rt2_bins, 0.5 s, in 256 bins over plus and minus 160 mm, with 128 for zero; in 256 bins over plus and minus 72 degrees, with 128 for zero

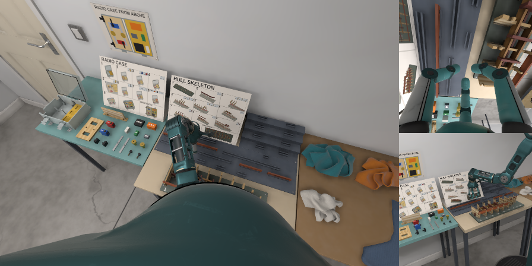R 502 118 923, -8 -2 -100, -88 48 6, 26, tips 0 -21 153, 19 11 153, -18 11 153. Base. Camera 97 11 1716, 52 9 -85, 16 -99 0

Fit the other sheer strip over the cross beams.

0 186 148 119 128 119 158 210 128 128 128 128 128 128 128 128 128 128 128 128
